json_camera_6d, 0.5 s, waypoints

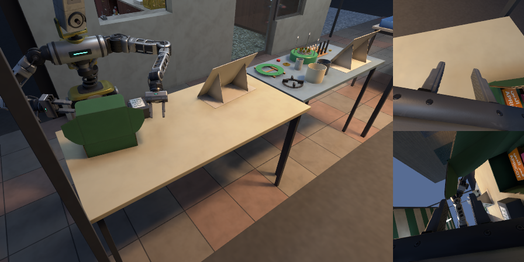R -609 -117 1164, 100 4 4, -5 68 73, 40. L -199 -80 1229, 7 99 -15, -100 6 -4, 50. Base. Camera 881, -1 -78 -62
{"right": {"position": [-0.609, -0.117, 1.164], "rotation": [-0.003, 0.734, -0.679, -0.052, 0.678, 0.733], "gripper": 0.040}, "left": {"position": [-0.199, -0.080, 1.229], "rotation": [0.027, -0.155, -0.988, -0.997, 0.063, -0.038], "gripper": 0.050}, "base": [0.000, 0.000, 0.000]}

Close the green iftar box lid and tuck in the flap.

{"right": {"position": [-0.629, -0.100, 1.139], "rotation": [-0.019, 0.690, -0.724, -0.110, 0.718, 0.687], "gripper": 0.050}, "left": {"position": [-0.196, -0.074, 1.221], "rotation": [0.015, -0.154, -0.988, -0.998, 0.052, -0.024], "gripper": 0.050}, "base": [0.000, 0.000, 0.000]}
